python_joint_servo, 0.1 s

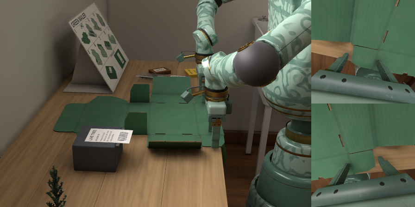R joints 72 46 -106 123 81 -84 109, 322 -171 819, 0 4 -100, 1 -100 -4, 85. L joints 73 44 -106 123 82 -84 110, 323 158 820, -1 -4 -100, -2 -100 4, 85. Torso joints 349. Base. Camera 483 1293 1391, 1 -92 -38, -100 -1 0
right.servo_j([1.263, 0.805, -1.845, 2.153, 1.420, -1.469, 1.894])
right.gripper.move(0.085)
left.servo_j([1.278, 0.762, -1.854, 2.142, 1.436, -1.474, 1.915])
left.gripper.move(0.085)
torso.move(0.349)
base.move(0.000, 0.000, 0.000)

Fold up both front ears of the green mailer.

right.servo_j([1.245, 0.792, -1.846, 2.131, 1.399, -1.456, 1.888])
left.servo_j([1.259, 0.747, -1.856, 2.119, 1.414, -1.461, 1.910])
